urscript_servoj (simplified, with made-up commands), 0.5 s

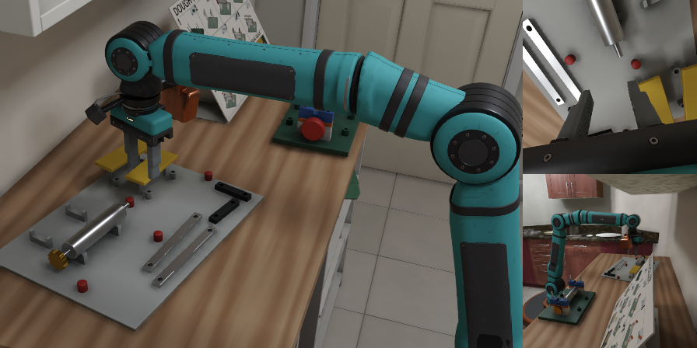R joints -9 10 83 0 87 108, 755 105 123, 0 -1 -100, 99 -17 0, 44. Camera 91 934 807, 38 -74 -55, -87 -49 6
servoj([-0.1523, 0.1761, 1.4534, -0.0057, 1.5109, 1.8912])
rq_move(154)

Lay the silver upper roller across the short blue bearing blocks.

servoj([-0.2983, 0.2602, 1.4107, 0.0023, 1.4659, 1.8564])
